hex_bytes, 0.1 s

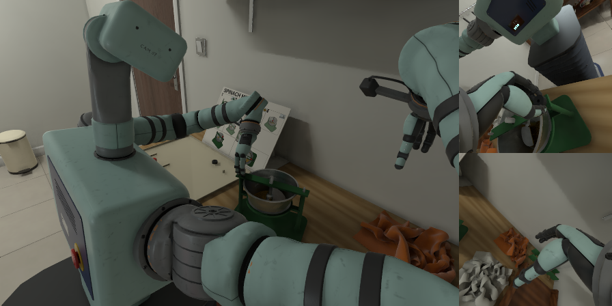R 323 233 406, 0 100 0, 75 0 66, 81, tips 13 -10 103, 18 89 104, 3 89 105. L 38 452 688, 0 100 -1, 25 1 97, 18, tips 11 -23 104, 18 -54 106, 3 -53 105. Base. Camera 629, 0 50 87, 100 0 0

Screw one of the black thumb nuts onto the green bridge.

800800800800800800000800800800800800800800800800800800800800800800C4C7DD8D183D80F74383E7FB7A381D800800800
